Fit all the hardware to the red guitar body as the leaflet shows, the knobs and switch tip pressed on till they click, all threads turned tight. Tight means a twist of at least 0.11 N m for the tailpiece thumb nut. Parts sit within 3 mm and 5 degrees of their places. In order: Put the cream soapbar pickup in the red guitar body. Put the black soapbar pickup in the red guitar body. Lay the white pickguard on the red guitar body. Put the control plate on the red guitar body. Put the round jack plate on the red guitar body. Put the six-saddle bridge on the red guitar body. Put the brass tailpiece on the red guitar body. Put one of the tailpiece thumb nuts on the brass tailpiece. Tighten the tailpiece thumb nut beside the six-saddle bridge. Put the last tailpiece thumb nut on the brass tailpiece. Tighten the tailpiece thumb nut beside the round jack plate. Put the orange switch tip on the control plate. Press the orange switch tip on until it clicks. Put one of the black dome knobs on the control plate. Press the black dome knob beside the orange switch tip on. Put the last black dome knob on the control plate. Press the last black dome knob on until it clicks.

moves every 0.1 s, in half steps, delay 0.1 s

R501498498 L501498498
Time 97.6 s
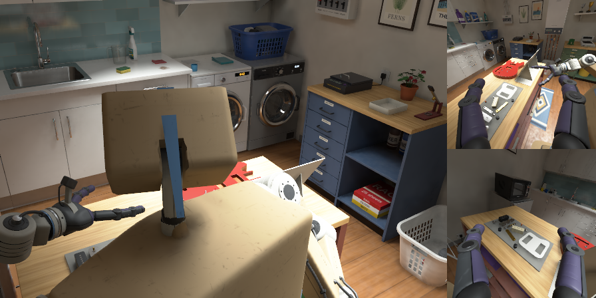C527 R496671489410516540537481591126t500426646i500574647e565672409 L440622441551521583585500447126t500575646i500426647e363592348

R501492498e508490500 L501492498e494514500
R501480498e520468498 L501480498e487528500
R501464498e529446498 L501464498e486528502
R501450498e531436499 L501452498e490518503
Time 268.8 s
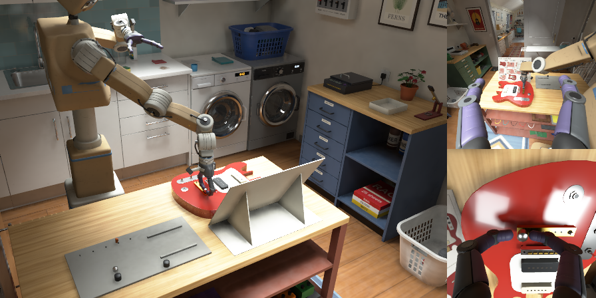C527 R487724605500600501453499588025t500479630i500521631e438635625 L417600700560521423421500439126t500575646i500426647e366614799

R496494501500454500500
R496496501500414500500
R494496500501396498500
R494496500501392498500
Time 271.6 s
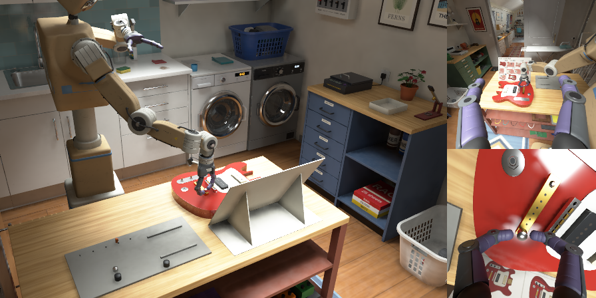C527 R487724605500600501546500589025t500479630i500521631e426645605 L417600700560521423421500439126t500575646i500426647e365614799

R498496499502392499500
R496494501502392499500
R496494501501392498500
R496494501501400498500
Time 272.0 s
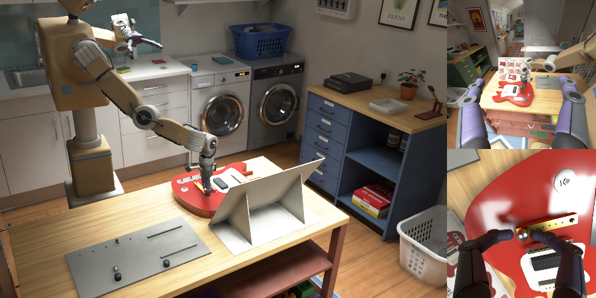C527 R487724605499600501468499595025t500479630i500521631e431639601 L417600700560521423421500439126t500575646i500426647e365614799

R496494501500436500500
hold
hold
hold
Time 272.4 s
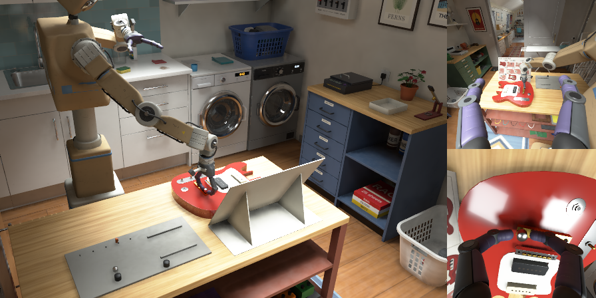C527 R487724605499600501435499576025t500479630i500521631e433636600 L417600701560521423421500439126t500575646i500426647e365614799

hold
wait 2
R496492501499500498500t500506500i500495500
R497490503
R495490504498500499500i500495500
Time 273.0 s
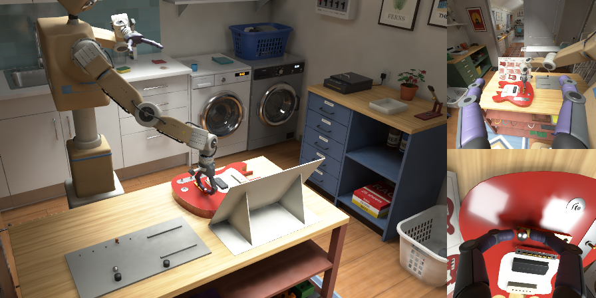C527 R487723605500600501435499576020t500482630i500519631e433636600 L417600700560521423421500439126t500575646i500426647e365614799

Rt500503500i500495500
Rt500498500i500495500
R496496501502508499500t500500499i500497498
R496496501502544499500t500504497i500492495e494512506
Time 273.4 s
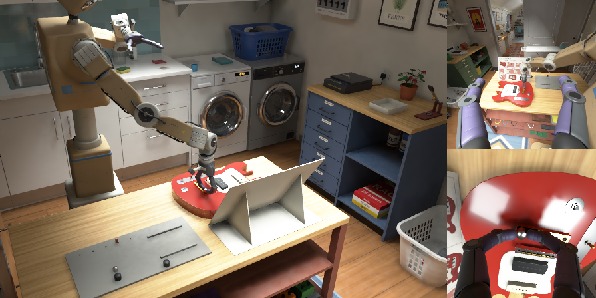C527 R487723605500600500435500576014t500484631i500515632e432637600 L417600700560521423421500439126t500575646i500426647e365614799

R498496501500586500500t500508495i500488492
R496496501500604500500i500487492
R498494501500610500500t500508496i500486493
R498494501500608500500
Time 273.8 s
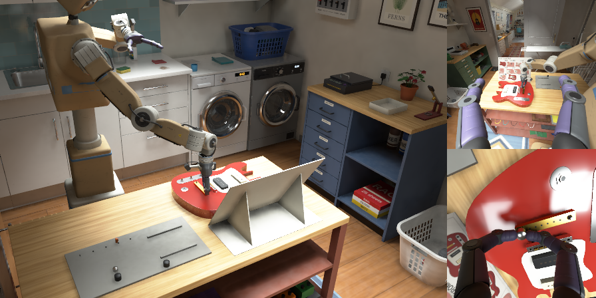C527 R487723606500600501492499600011t500485629i500513630e430640601 L417600700560521423421500439126t500575646i500426647e366614799

R496494501500610500500
R496494499500610500500
R496496499500608500500
R496496499498606501500
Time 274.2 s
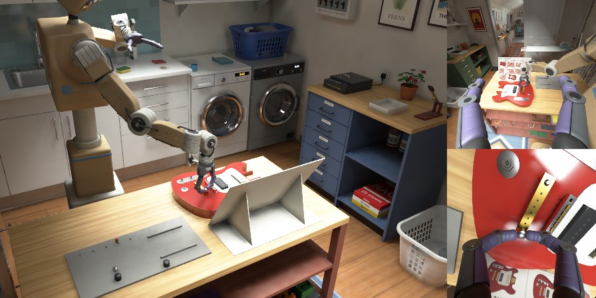C527 R487723606500600501567499574011t500486629i500513630e426645605 L417600701560521423421500439126t500575646i500426647e366614799

R496494501498608501500
R496494501499606498500
R496496499499608498500
R496496499500606500500
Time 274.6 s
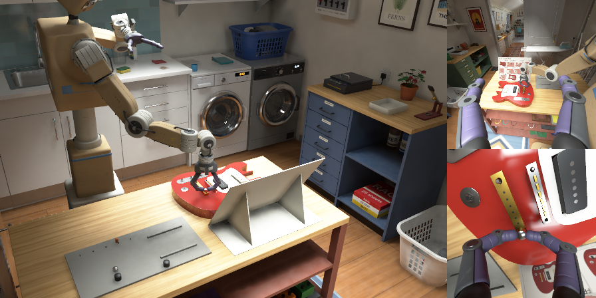C527 R487723605500600501600500502011t500486629i500513630e422650610 L417600700560521423421500439126t500575646i500426647e366614799

R496494501498608501500
R496494501498608501500
R496496501499608498500
R496496501499608498500
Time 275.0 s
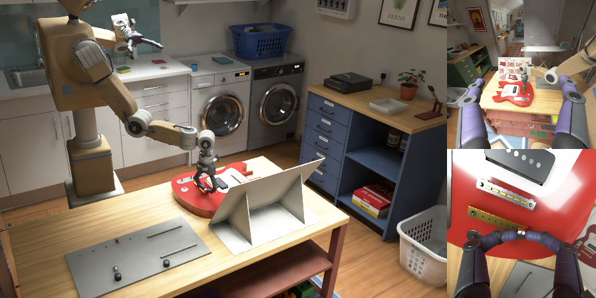C527 R487723605500600501570501428011t500486629i500513630e421651614 L418600700560521423421500439126t500575646i500426647e366614799

R496494501498606501500
R496494501498610501500
R496496501498608501500
R496496501498606501500
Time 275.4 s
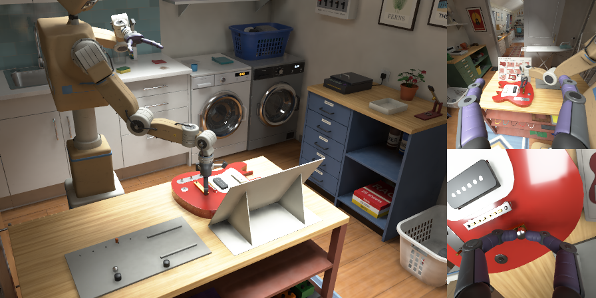C527 R487723605500600501495501400011t500485630i500513630e421651618 L417600700560521423421500439126t500575646i500426647e366614799

R496494501498606501500
R496494501498608501500
R496494501498608501500
R496494501498608501500
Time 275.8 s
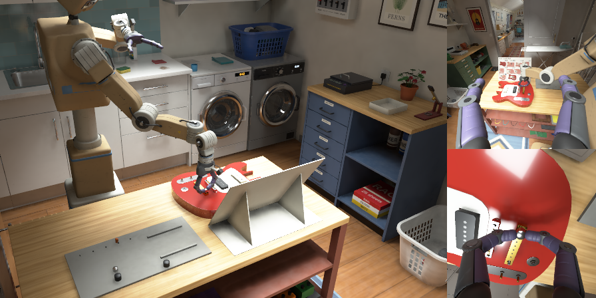C527 R487723605500600501425501434011t500485630i500513630e426648622 L417600700560521423421500439126t500575646i500426647e366614799

R498494501500608500500
R498494501500606500500
R498494501498606501500
R498494501498608501500
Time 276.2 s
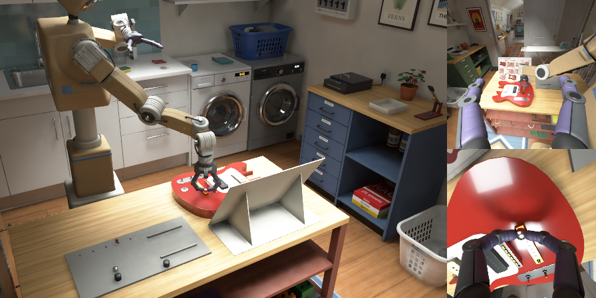C527 R487723605501600501400501509011t500485630i500513630e432642625 L417600701560521423421500439126t500575646i500426647e366614799

R498494501498608501500
R498494501501606502500
R498494499500600500500
R498494499500564500500
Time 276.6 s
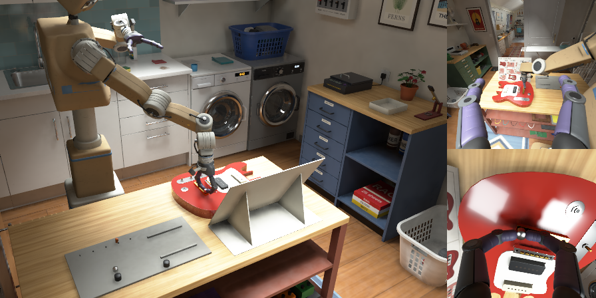C527 R487723606500600500445500583011t500485630i500513630e438635626 L417600701560521423421500439126t500575646i500426647e366614799

hold
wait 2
Rt500504498i500493497
Rt500499500i500499500
Rt500498500i500502500
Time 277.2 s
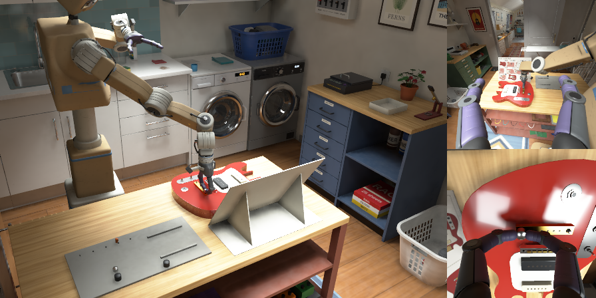C527 R487723606500600500454500589012t500485630i500514631e439634626 L417600701560521423421500439126t500575646i500426647e366614799

Rt500496500i500503500
R496496501500500500500t500494501i500506499
Rt500496500i500506499
hold
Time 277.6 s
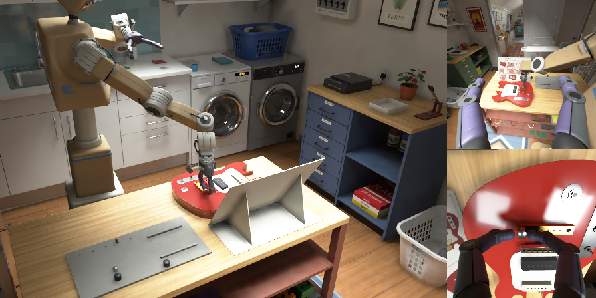C527 R487723605500600500454500589021t500480630i500518631e439634626 L417600701560521423421500439126t500575646i500426647e366614799

Ri500502500
R496494501500476500500
R496494501500434500500i500499500
R494496500499402498500
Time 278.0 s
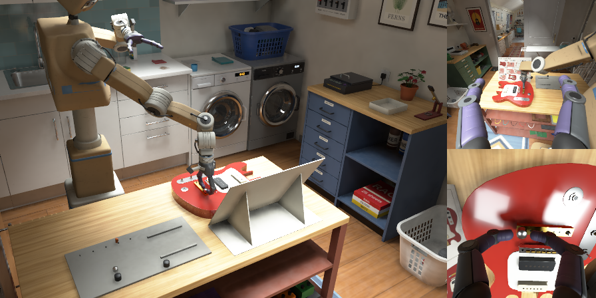C527 R488723605500600500443500582026t500479630i500521630e439634626 L417600701560521423421500439126t500575646i500426647e366614799

R494496500499392498500e480524502
R496496501500394500500
R496496501500392500500
R496496499499394498500e475528495
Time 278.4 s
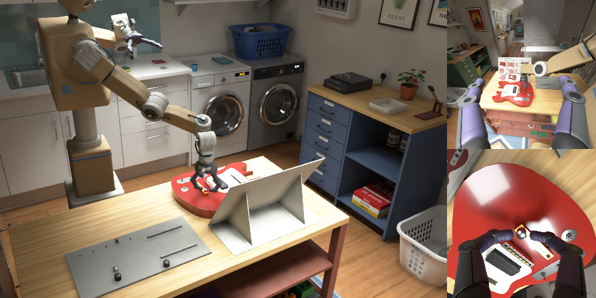C527 R487723605500600500400500506025t500479630i500520630e434639626 L417600701560521423421500439126t500575646i500426647e366614799

R496496501499392498500
R496496501499394498500
R496496501500392500500
R496496501502392499500
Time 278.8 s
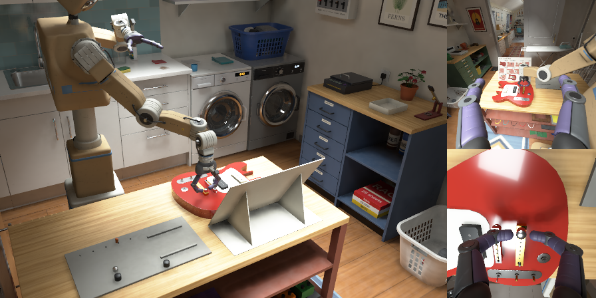C527 R487723606500600500420500439025t500479630i500520630e429644624 L417600701560521423421500439126t500575646i500426647e366614799

R498496499502394499500
R498496499501392498500
R496496501501392498500
R496496501499394498500
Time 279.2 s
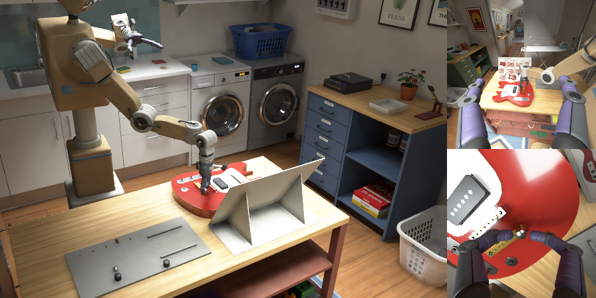C527 R487723606500600500498500400025t500479630i500520630e423650620 L417600700560521423421500439126t500575646i500426647e366614799

R498496499500392500500
R498496499502394499500
R496496501502394499500
R496496501502394499500
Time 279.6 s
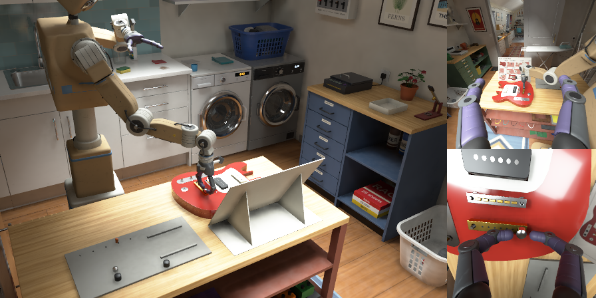C527 R487723605500600500563500423025t500479630i500520630e421651617 L417600701560521423421500439126t500575646i500426647e366614799

R498496501500392500500
R498496501502394499500
R496496501502394499500
R498496501502394499500e513486473
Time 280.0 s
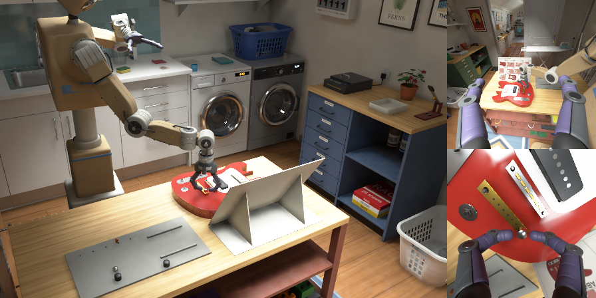C527 R487723605500600500600500493025t500479630i500520630e421651613 L417600701560521423421500439126t500575646i500426647e366614799

R498496501500396500500
R496496501500392500500
R496496501502394499500
R496496501502394501500
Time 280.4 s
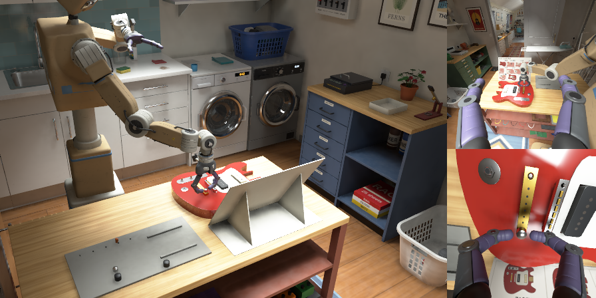C527 R487723606500600499575500566025t500479630i500520630e423649608 L417600700560521423421500439126t500575646i500426647e366614799

R496494501501392502500
R496494501500392500500
R496496499500392500500
R496496499500394500500
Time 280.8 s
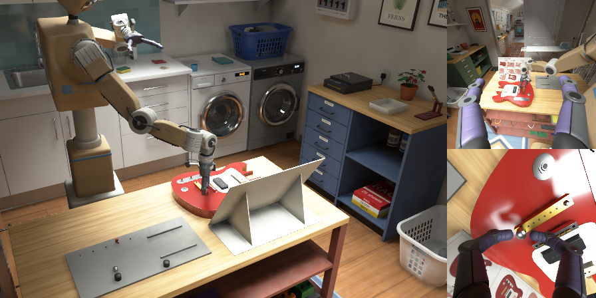C527 R487723606500600499504501600025t500479630i500520630e427644603 L417600700560521423421500439126t500575646i500426647e365614799

R496494501500392500500
R496494501502416499500
R496494501502462501500
R496496501500490500500
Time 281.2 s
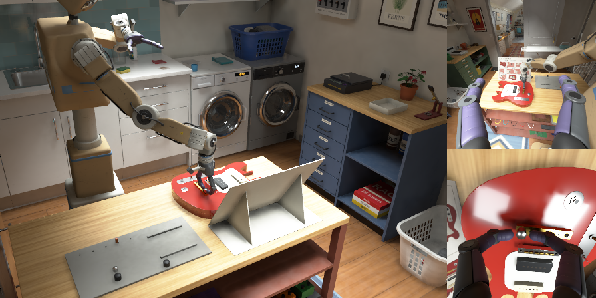C527 R487723605500600500441500581025t500479630i500520630e431639600 L417600700560521423421500439126t500575646i500426647e365614799

hold
R496496501
hold
hold
R496494501500500500500
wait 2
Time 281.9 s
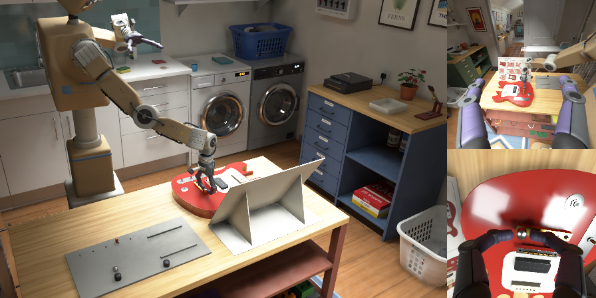C527 R487723605500600500440500580025t500479630i500520630e431638600 L417600700560521423421500439126t500575646i500426647e365614799

hold
R496496501
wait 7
Rt500505500i500495500
R497496503
Ri500495500
Rt500503500i500495500
